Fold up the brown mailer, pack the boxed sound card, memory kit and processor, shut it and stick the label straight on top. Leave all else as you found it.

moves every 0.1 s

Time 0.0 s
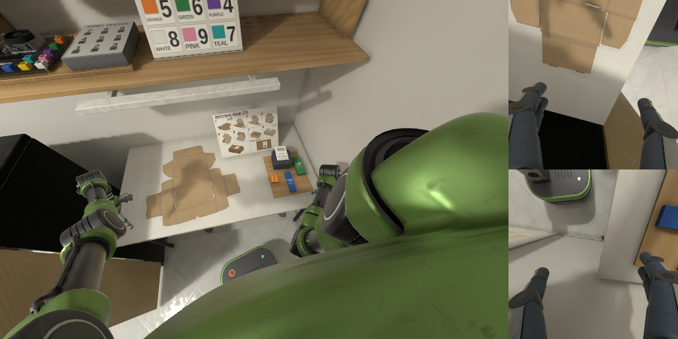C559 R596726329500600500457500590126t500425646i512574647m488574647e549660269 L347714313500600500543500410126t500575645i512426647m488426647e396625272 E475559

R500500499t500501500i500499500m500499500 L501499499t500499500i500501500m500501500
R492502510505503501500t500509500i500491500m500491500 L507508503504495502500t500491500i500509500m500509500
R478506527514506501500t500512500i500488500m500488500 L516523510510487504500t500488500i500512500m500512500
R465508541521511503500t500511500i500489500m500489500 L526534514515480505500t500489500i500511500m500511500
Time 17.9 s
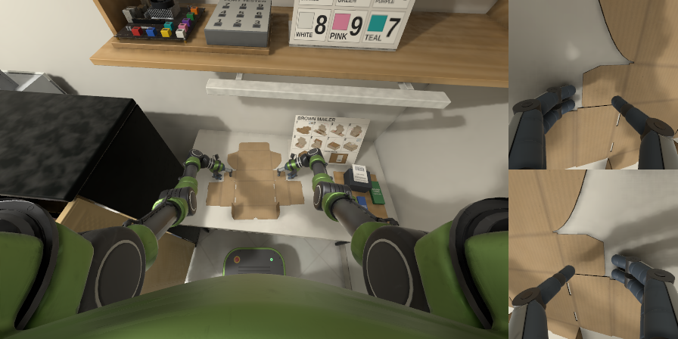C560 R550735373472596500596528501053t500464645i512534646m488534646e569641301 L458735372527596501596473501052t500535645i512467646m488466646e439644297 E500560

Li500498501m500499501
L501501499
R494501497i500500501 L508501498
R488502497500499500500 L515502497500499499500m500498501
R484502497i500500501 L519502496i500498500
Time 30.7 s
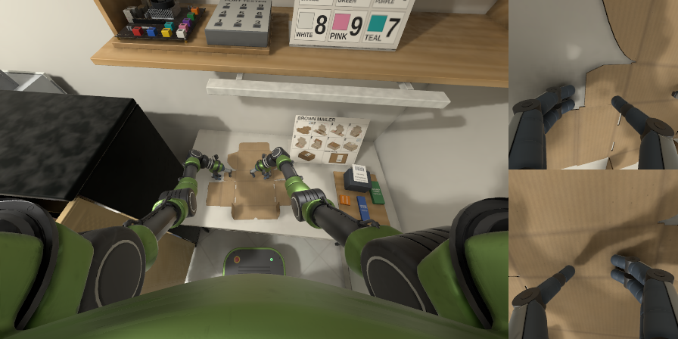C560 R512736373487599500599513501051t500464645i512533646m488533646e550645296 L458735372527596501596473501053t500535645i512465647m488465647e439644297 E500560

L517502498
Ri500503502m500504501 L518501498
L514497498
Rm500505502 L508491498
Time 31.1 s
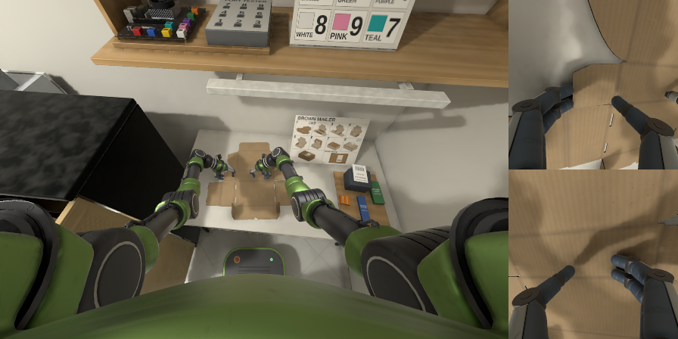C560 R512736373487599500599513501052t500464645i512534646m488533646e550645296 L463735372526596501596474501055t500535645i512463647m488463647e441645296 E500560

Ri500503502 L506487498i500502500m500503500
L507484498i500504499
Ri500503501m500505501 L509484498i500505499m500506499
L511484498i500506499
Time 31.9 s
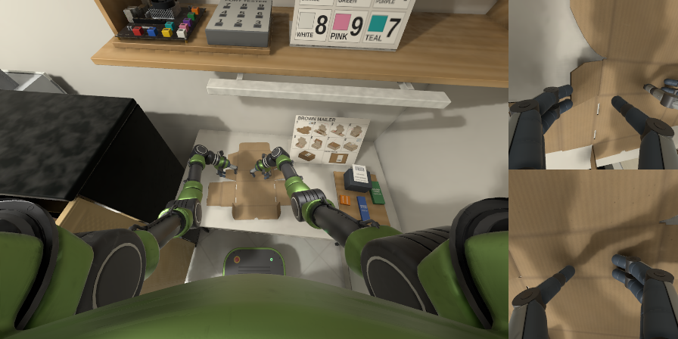C560 R512736373487599500599513501053t500464645i512535647m488535647e550645296 L467725372527596501596473502055t500535645i512463646m488463647e444649290 E500560

L517490499i500508499m500509499
L515491498i500508499
L503492498i500508500
L489494498m500506500
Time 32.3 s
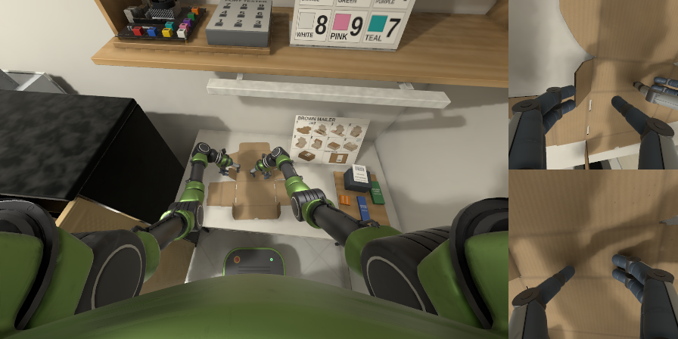C560 R512736373487599500599513501054t500464645i512535647m488535647e550645297 L471721372526596501596474501051t500535645i512467645m488467646e445650288 E500560

Ri500502501 L480501499
L477508499i500500501m500500501
L478517499i500496501m500496501
L480523499i500495501m500495501
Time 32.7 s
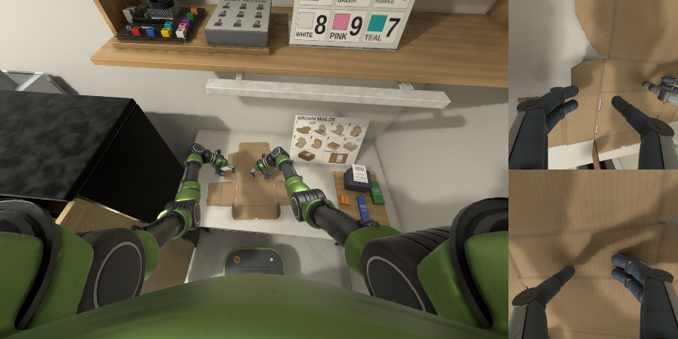C560 R512736373487599500599513501053t500464645i512534647m488534647e550645296 L463723371528596500596472501048t500535645i512470647m488470646e442649289 E500560

L486527499i500496500
L492527500i500497500m500497500
L498519499
L500509500
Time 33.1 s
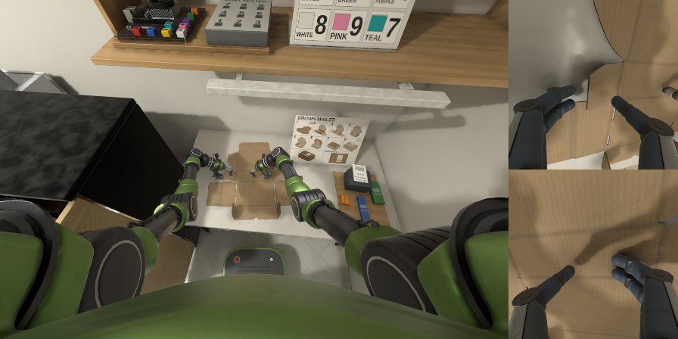C560 R512736373487599500599513501053t500464645i512534647m488534647e550645296 L459732371528596500596472501052t500535645i512466647m488466647e440646294 E500560

hold
Ri500503500
Rm500505500
R501501497
R501483497499500503500
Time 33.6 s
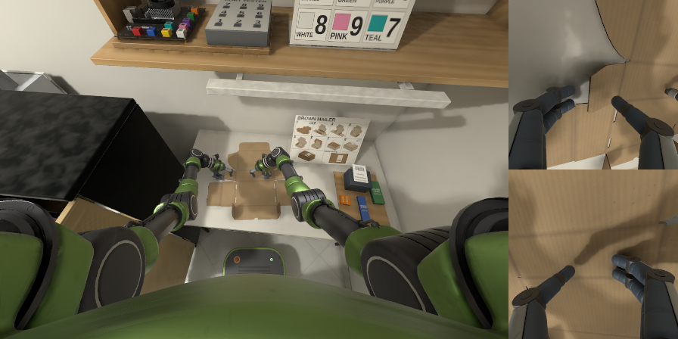C560 R512736373487599500599513501053t500464645i512535646m488535646e550645296 L459733371528596500596472501052t500535645i512466647m488466647e440646294 E500560

R503461497499500504500m500504501
R510445498500500504500i500499500m500499500 L501499498
R520444498500500504500i500498500m500497500
R536460498500500504500m500496500
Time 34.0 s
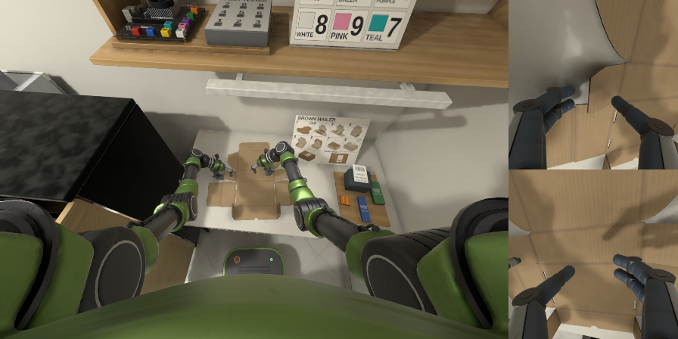C560 R514721372483599500599517501055t500464645i512536647m488537647e553649288 L459733371528596500596472501052t500535645i512466647m488465647e440646293 E500560

R551477499500500504500
R561491500500500504500
R565497501499500503500
R564502500499500503500
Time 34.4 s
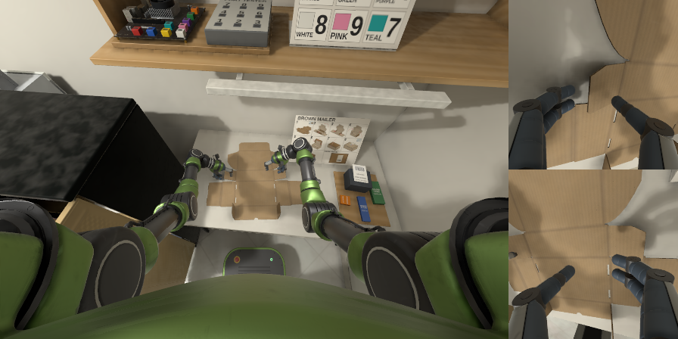C560 R534715372478598500598522501053t500464645i512535647m488535647e560650287 L459733371528596500596472501052t500535645i512466647m488465647e440646294 E500560

R559510500500500503500
R543527499500500503500
R525543499500500503500
R510545499
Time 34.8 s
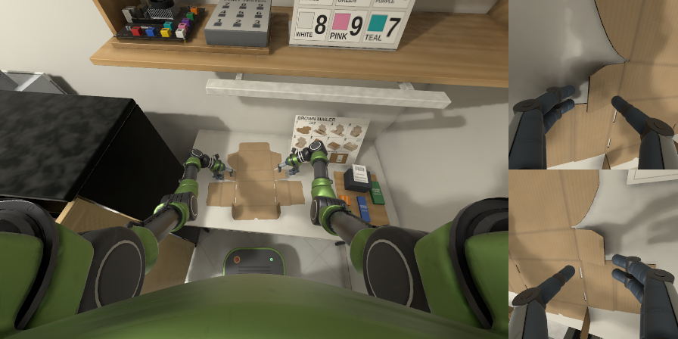C560 R550723373474596500596526501053t500464645i512535647m488535647e567647292 L459733371527596500596473501052t500535645i512466647m488465647e440646294 E500560

R503537499500500501500
R500521499
hold
R500501498500500500500
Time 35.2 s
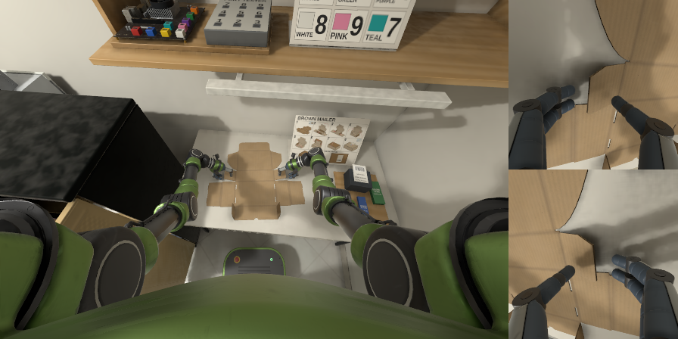C560 R551733372473596499596527501053t500464645i512535647m488535647e569643297 L459733371527596500596473501052t500535645i512466647m488465647e440646293 E500560

hold
hold
hold
hold
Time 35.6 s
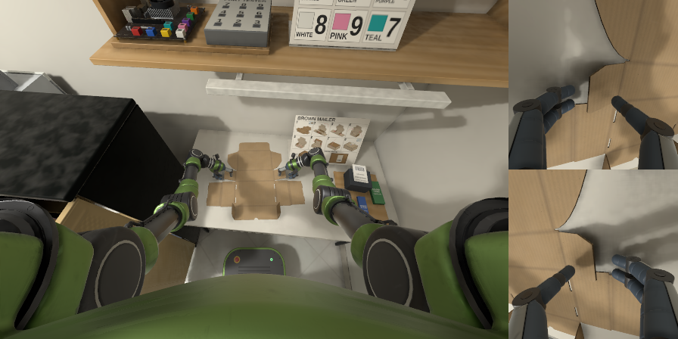C560 R551733372472596499596528501053t500464645i512535647m488535647e569643298 L459733371527596500596473501052t500535645i512466647m488465647e440646293 E500560

hold
hold
R500498498
hold
hold
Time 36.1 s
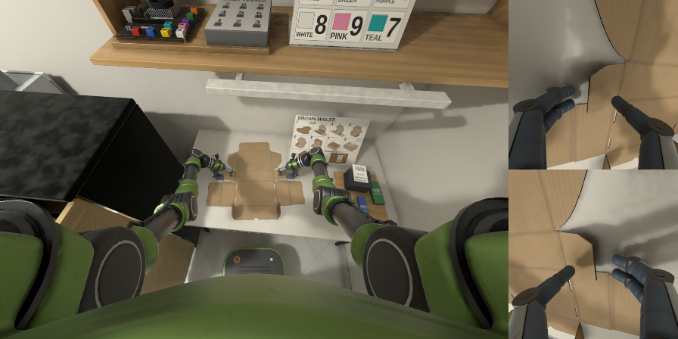C560 R551733372473596499596527501053t500464645i512535647m488535647e569643297 L459733371527596500596473501052t500535645i512466647m488465647e440646293 E500560

hold
R494503499 L504503499
R488506499 L509505499
R480505499 L517505499
R477501499501499500500 L522501499
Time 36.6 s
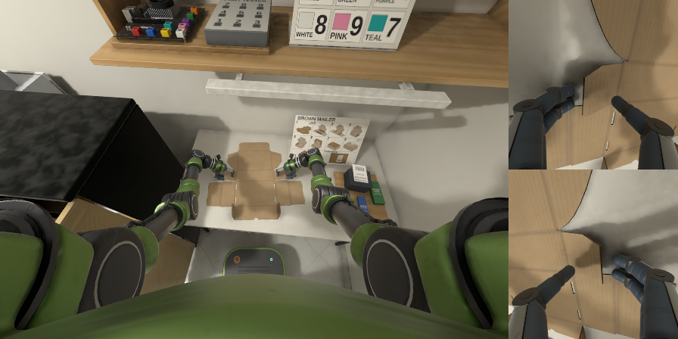C560 R547735372473596499596527501053t500464645i512535647m488535647e567643298 L462735371527596500596473501052t500535645i512466647m488465647e441646294 E500560

R477494498 L522494499501499500500
R480487497502500500500 L520487498502499500500
R483481497504500500500 L517482498504500500500
R485479497506500501500 L516479498506500500500
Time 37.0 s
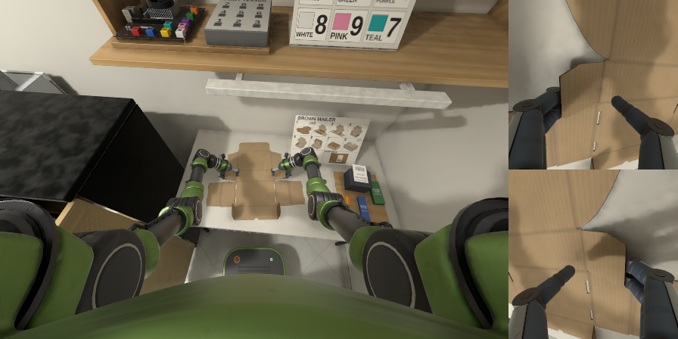C560 R540731372473596501596527502053t500464645i512535647m488535647e564647293 L469732371527596502596473501053t500535645i512465647m488465647e444649289 E500560

R485479497507500502500 L516479497507500499500
R483481496507500503500 L517481497507500498500
R480484497507500504500i500499500 L520484498507500496500
R478487497507499505500 L521487498507501495500
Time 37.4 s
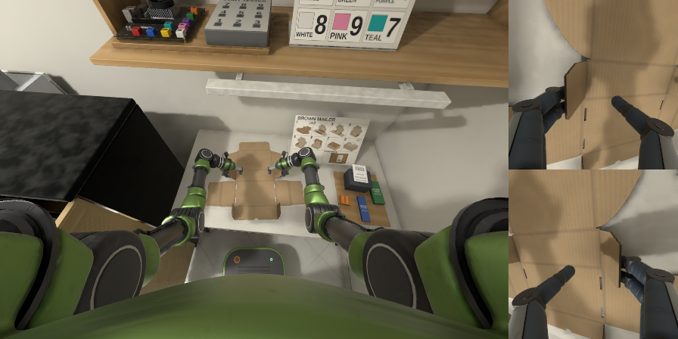C560 R534725372470595509595529505054t500464645i512536647m488535647e561651285 L475725371529595510596471499053t500535645i512464647m488465647e446652282 E500560

R477491497506499506500i500498500 L523491498507501494500i500502499m500501500
R476495497505499506500 L524496498506501494500
R476502497503499507500 L524502498504501493500
R477506498502499507500m500499499 L523506499502501493500
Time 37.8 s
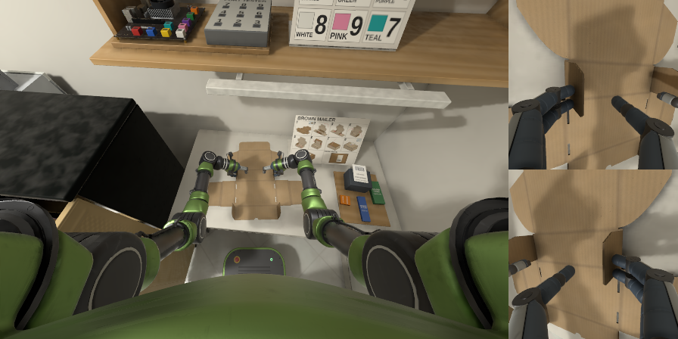C560 R526723371463592515593536508054t500464645i512535647m488536647e560653281 L484723371536592517593465496053t500535645i512466646m488464647e448654279 E500560

R479512499501499507500m500498499 L521512499500501493500
R482516499500499507500 L518516500500501493500m500502499
R487520499500499508500i500500499 L513520499500501492500i500500501m500503499
R491521499500499508500m500498500 L509521499501501492500
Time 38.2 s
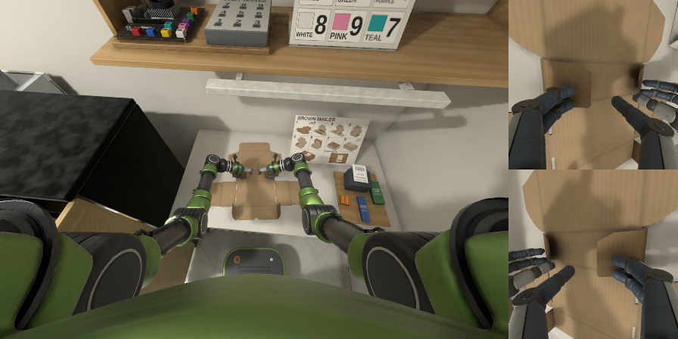C560 R519728371455588514589544509053t500464645i512534647m488535646e559651286 L491728371544588516590457494052t500535645i512466646m488465646e449652283 E500560

R495515499i500501500m500498500 L504515499m500502500
R498505498 L502505499
R501489497500500499500 L499490498500500501500
R503476497500501496500m500502502 L498476498500500504500m500497502
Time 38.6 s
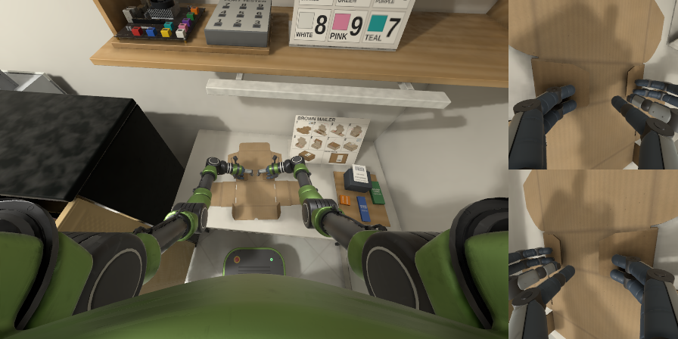C560 R518731371452586514588547510052t500464645i512535647m488532646e559649289 L492731371547587516588453493051t500535645i512466647m488468646e449651286 E500560

R506464499500501493500 L494464498500499507500
R509461499501502491500 L491460498500498509500m500498501
R511461499501502489500m500501500 L488461498500498511500
R513464499500502488500 L487464499499498512500
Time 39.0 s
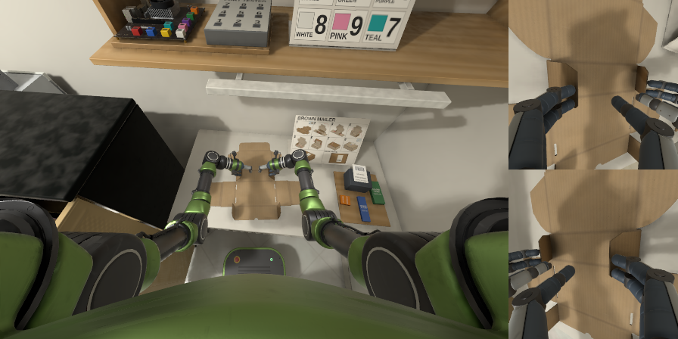C560 R521718371461591516592538508053t500464645i512535647m488534647e558653280 L489718371538591517592462495052t500535645i512466647m488466647e449654278 E500560

R509475500500502491500 L491476500499498509500
L495487500
hold
R501499499
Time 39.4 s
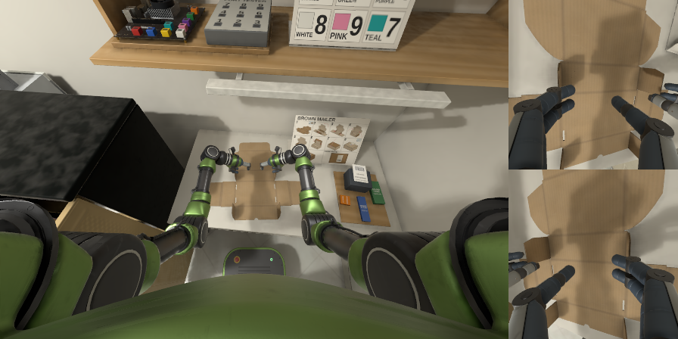C560 R523712371469594516595531507053t500464645i512535647m488535647e558654277 L486712371530594517595470497052t500535645i512466647m488466647e449655276 E500560

hold
hold
hold
R504500479507501497500t500502500i500498500m500497500 L486497506495500506500t500498500i500503500m500503500
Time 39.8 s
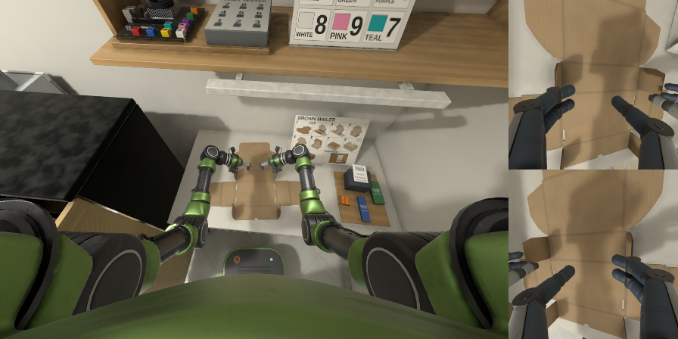C560 R523712371469594516595531507053t500464645i512535647m488535647e558654277 L486712371530594517595470497052t500535645i512466647m488466647e449655276 E500560

R508500459514503495500t500505500i500495500m500495500 L472497512490500513500t500495500i500506500m500506500
R512500443519504493500m500495500 L468507515486499518500
R513498440521505493500t500505500i500495500m500494500 L475523510485499519500t500495500i500506500m500506500
R513498440522505493500t500505500i500495500m500494500 L487537505487499517500t500495500i500505500m500505500
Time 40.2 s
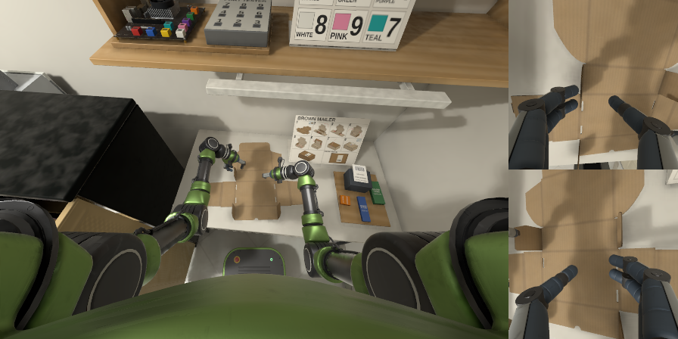C560 R527712358475591532597523508045t500469646i512531647m488531647e558660250 L477714374516599505599484500043t500531646i512471647m488470647e449650287 E500560

R513498440522505493500i500495500 L495542502489500514500t500496499i500504499m500504499
R513499441521504493500t500508498i500493499m500493498 L499532499493500509500t500487496i500511497m500511497
R513499441521504493500t500502500i500498500m500499500 Lt500499500i500501500m500501500
R512500441521504493500
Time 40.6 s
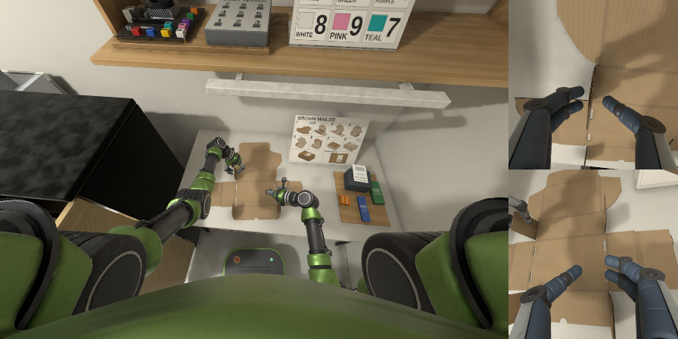C560 R532712336486580558599512507031t500476645i512524646m488523646e559656218 L475727375501600492600500502025t500521643i512479645m488479646e451644297 E500560

R512501442522505493500t500498501 Lt500505502i500495501m500496501
R511511448521505494500m500501500 L500499499
R510523457520505494500
R508539476513503495500
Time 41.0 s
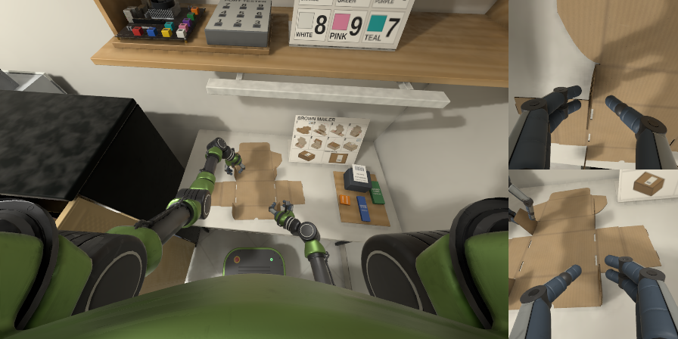C560 R536715318496563577600503503034t500474645i512525647m488525647e562646197 L475727376500600493600500502034t500526645i512475647m488475647e452644298 E500560

R505546493507502497500
R502535502
R500518502
hold
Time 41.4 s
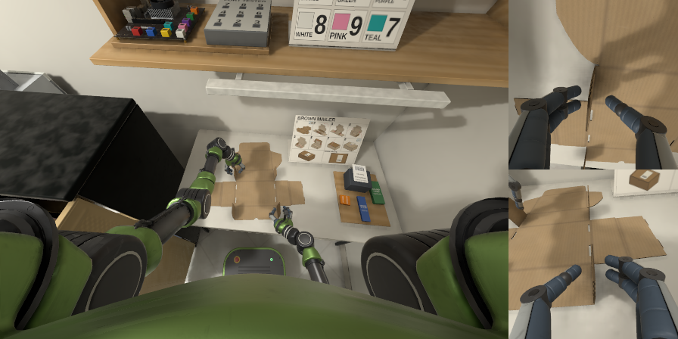C560 R537727316499559581600500502034t500474646i512525647m488525647e563648199 L475727375500600493600500502034t500526645i512475646m488475647e451644297 E500560

hold
hold
Rt500504500i500496500m500496500 Lt500496500i500504500m500504500
Rt500505500i500495500m500495500 Lt500495500i500505500m500505500
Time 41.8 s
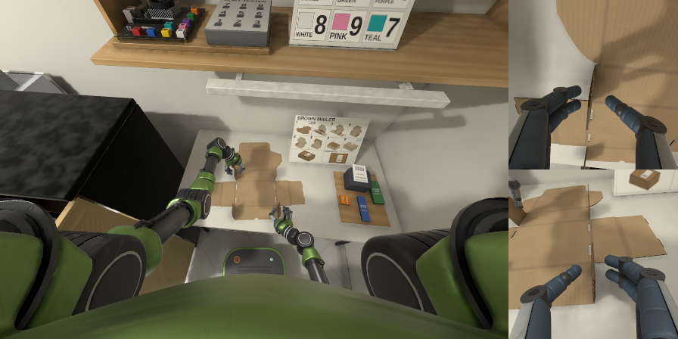C560 R537727317499559581600500502033t500475646i512524647m488525647e563648199 L475727376500600493600500502033t500526645i512475646m488476647e451644298 E500560

R500500500t500505500i500495500m500495500 Lt500495500m500505500
Rt500505500i500495500m500495500 Lt500495500i500505500m500505500
Rt500505500i500495500m500495500 Lt500495500i500505500m500505500
Rt500505500i500495500m500495500 Lt500495500i500505500m500505500
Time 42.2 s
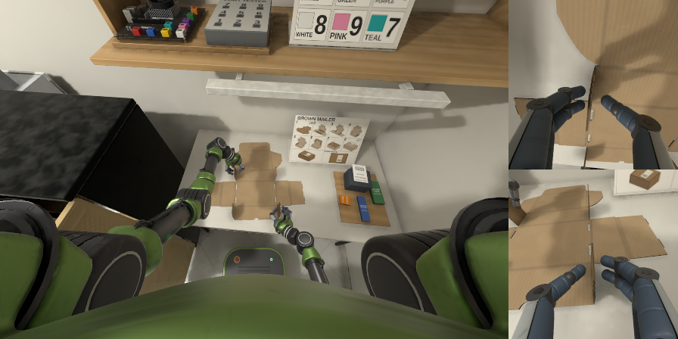C560 R537727316499559581600500502021t500481646i512519647m488519647e563648199 L475727376500600493600500502022t500520645i512480647m488481647e451644297 E500560

Rt500505500i500495500m500495500 Lt500495500i500505500m500505500
Rt500505500i500495500m500495500 Lt500495500i500505500m500505500
Rt500505500i500495500m500495500 Lt500495500i500505500m500505500
Rt500505500i500495500m500495500 Lt500495500i500505500m500505500
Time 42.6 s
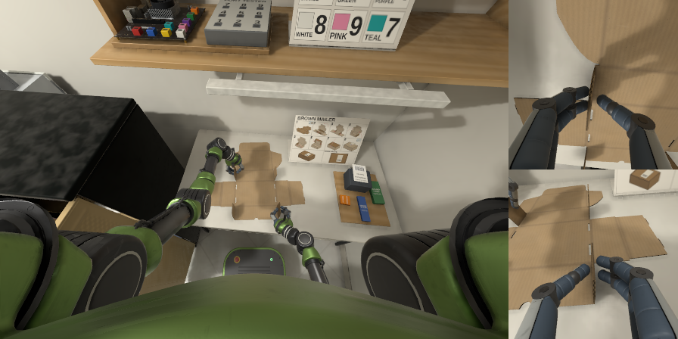C560 R537727317499559581600500502008t500487646i512512647m488513647e563648199 L475727376500600493600500502009t500513645i512487647m488488647e451644297 E500560

Rt500505500i500495500m500495500 Lt500495500i500505500m500505500
Rt500505500i500495500m500495500 Lt500495500i500505500m500505500
R500499500499500500500t500501500i500497500m500495500 L500499499502500500500t500495500i500505500m500506500
R499498501492500500500t500506497i500495498m500496498 L500499497508500500500t500499500i500501500m500501500
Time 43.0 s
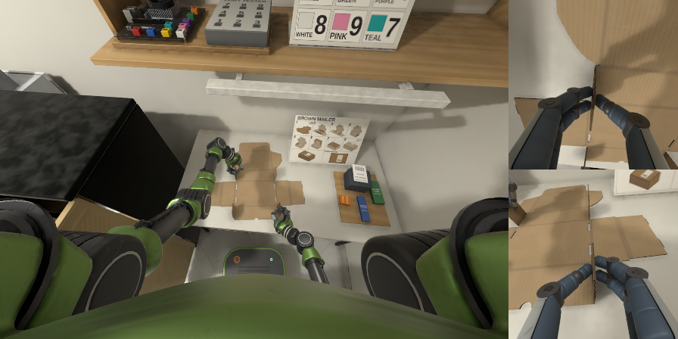C560 R537727317499559581600500502000t500491646i512509647m488508647e563648199 L475727376500600493600500502000t500509646i512491647m488492647e451645297 E500560

R498496504485499500500t500517490i500486493m500488493 L500498494515500501500t500488494i500509496m500509495
R498494508480500499500t500527483i500479488m500481489 L501497490520500501500t500478486i500517490m500518490
R499493510478500499500t500528481i500477487m500478487 L501495487523500500500t500471480i500524486m500524486
R500493511477500499500t500527483 L501494485523500500500t500473482i500523487
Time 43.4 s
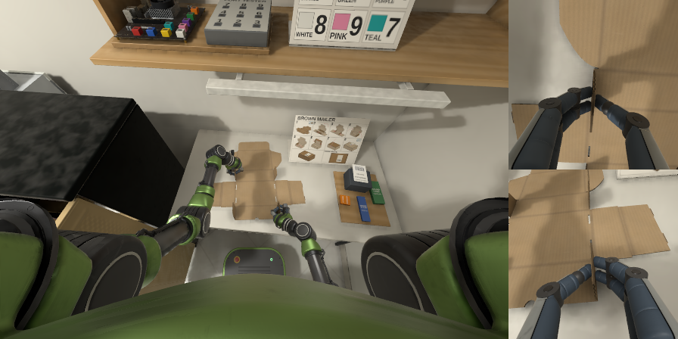C560 R536726319498574567600500502000t500493644i512507646m488507646e562650203 L475726374500599514600500502000t500506644i512492646m488493646e451653281 E500560

R500493513476500499500i500479489 L501494484523500500500m500523488
R499494514476500499500m500477487 L501496484523500500500
R499495515476500500500 L502497484523500500500
R498496515477501500500 L502498484523500500500
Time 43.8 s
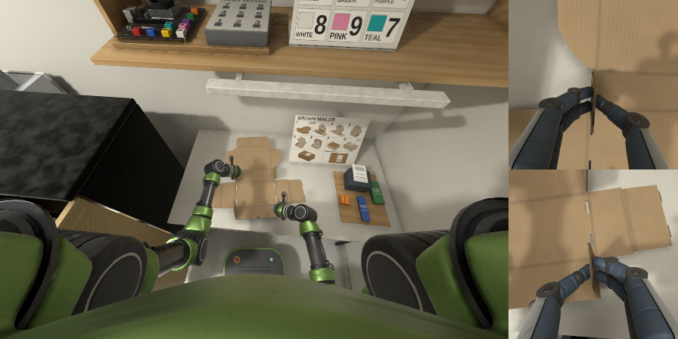C560 R536725323499590544600500502000t500494644i512506645m488508646e560655215 L475725369499591541600500502000t500506644i512492647m488493646e449659262 E500560

R498497515477501500500 L502499483524500500500
R498498515476500500500 L502500483524500500500
R498499516476500500500 L502501483524500500500
R498500516476500500500i500481491m500475486 L502502483524501500500
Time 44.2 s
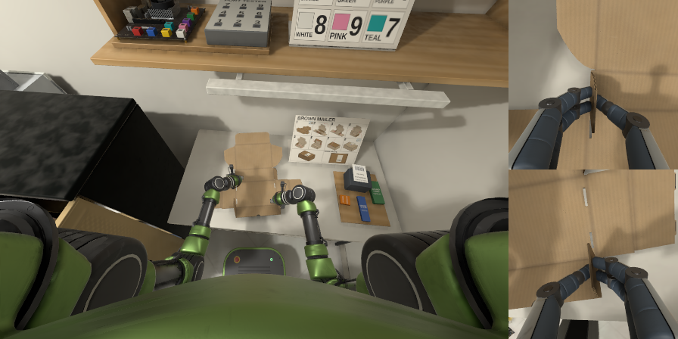C560 R536724328500598517600500501000t500494644i512506645m488509646e559659233 L476724365499577564600500502000t500506644i512492647m488493646e448660246 E500560

R498501515478500500500 L501504484522500500500i500524486m500522489
R499501510484500500500 L500503488516500500500
L500502493
hold
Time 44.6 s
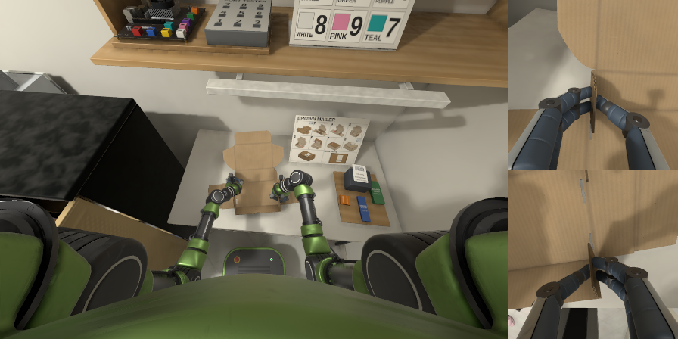C560 R536724331501600497600499501000t500494644i512506645m488508646e558660247 L475725361498562578600500502000t500506644i512492646m488493646e447660237 E500560

R498501499
hold
R499501500t500524486i500483492m500477488 L501501498t500475485i500522488m500520491
R501502502499498501500t500519490i500487495m500481491 L503501494501499500500t500480489i500518490m500516493
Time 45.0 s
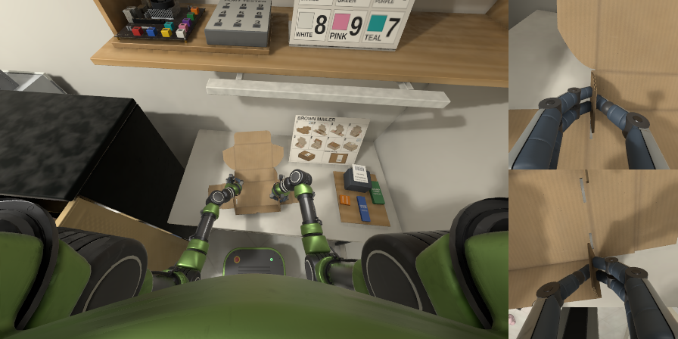C560 R536724331501600497600499501000t500494644i512506645m488509646e558660247 L475725361498562579600500502000t500506644i512492647m488493646e446660237 E500560

R503504505t500516492i500490496m500484492 L504503489501498500500t500484491i500515492m500513495
R503506509499498501500t500513493i500492497m500486493 L504505485t500486493i500514493m500511496
R501508512t500512494i500493497m500487494 L503507484t500487494i500512494m500509497
R500510513499499501500t500510495i500494498m500489495 L502509484501500499500t500488494m500508497
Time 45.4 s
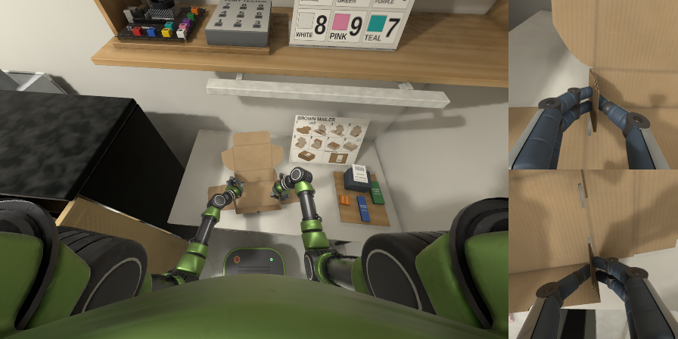C560 R537725334500600496600500503000t500493644i512507645m488508646e558660252 L476725358496561579600501504000t500508645i512492646m488493646e446659234 E500560

R499512513t500510496i500494498m500490496 L502511484t500489495i500510495m500508497
R499513513499500500500t500509497i500494498 L501513484
R499514512499500500500t500508497m500491497 L501515484500501500500t500490495i500509497m500507497
R499515510499500500500m500490497 L501517486i500508497
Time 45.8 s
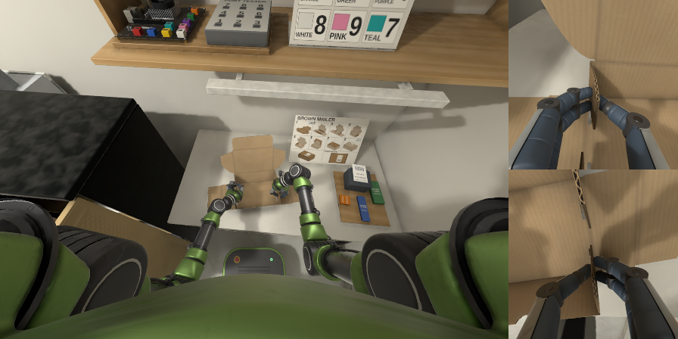C560 R537728339501600494600500504000t500493644i512508646m488508645e558659258 L476727354496559580600500504000t500508645i512492645m488493647e445659231 E500560

R499515508499500500500m500491497 L501517488501500500500t500490496
R499512505t500507497 L501514492502500500500t500491496
L501512495504501500500
R499505500 L501508499505501500500i500508498
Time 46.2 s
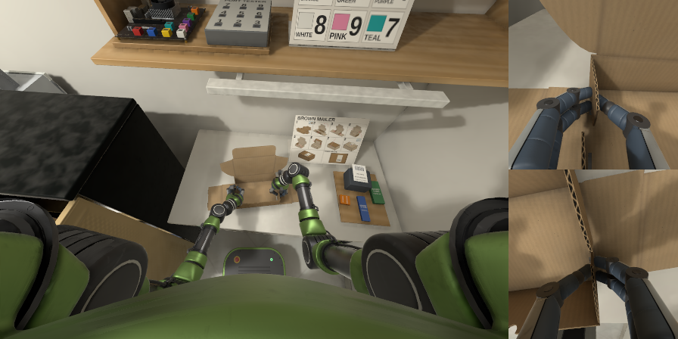C560 R537731342501600493600499504000t500493644i512508647m488508646e558659262 L477730351497556583600500504000t500508645i512492645m488493646e444658230 E500560

L500508499505500500500m500506498
hold
Li500507498m500507497
hold
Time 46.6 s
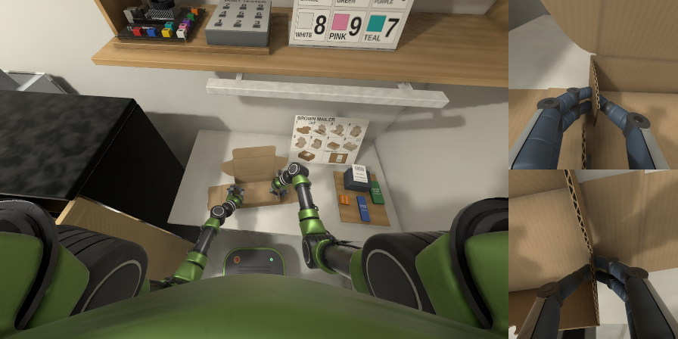C560 R537731342501600493600499504000t500493644i512508647m488508646e558659263 L477731351496553585600499505000t500508645i512492646m488493646e444658230 E500560

L500507500502501501500
L500507500
hold
L500507500502500500500
hold
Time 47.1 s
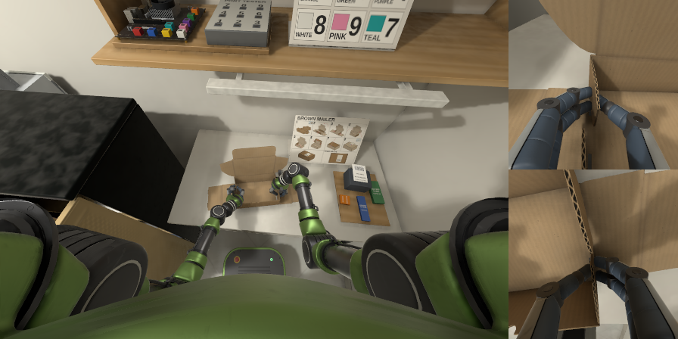C560 R537731342501600493600499504000t500493644i512508647m488508646e557659263 L477731351496553585600500504000t500508645i512492646m488493646e444659230 E500560

Rt500505498i500495498m500494498 Lt500488495i500510497m500509496
R499502499t500502499i500498499m500498499 Lt500479489i500517493m500516492
Rt500499500i500501500m500501500 Lt500472482i500523489m500522488
R499501499t500498500i500502500m500502500 L500508499501500500500i500523488
